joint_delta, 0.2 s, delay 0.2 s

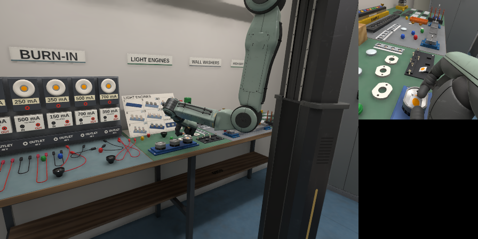R joints 35 -2 99 -47 -97 123, 305 -369 870, 13 -42 -90, -91 -41 6, 7, tips 22 37 128, 24 73 131, 8 54 79, -13 50 71. Torso joints 750. Base. Camera 400 723 1233, -6 -97 -24, -100 6 2

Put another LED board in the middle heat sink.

R417502449476532603496t500503499i500498498m500500500r500500500 B500500500
